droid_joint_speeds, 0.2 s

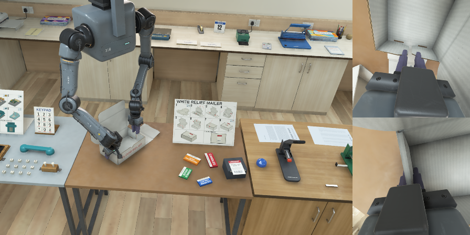R joints 4 21 -43 62 -62 -54 -93, 169 -199 22, -39 -4 -92, -9 100 0, 14. L joints -16 16 -54 91 10 -69 -37, 154 46 82, 0 -1 -100, -99 -12 0, 23. Torso joints 731. Base. Camera 1462 -1018 1442, -54 60 -59, 72 69 4

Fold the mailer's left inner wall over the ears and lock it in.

[0.03, -0.03, -0.05, -0.11, 0.10, 0.05, -0.08, 0.87, 0.00, 0.01, 0.00, 0.01, 0.00, 0.00, 0.00, 0.74, -0.001, 0.000, 0.000, 0.00]
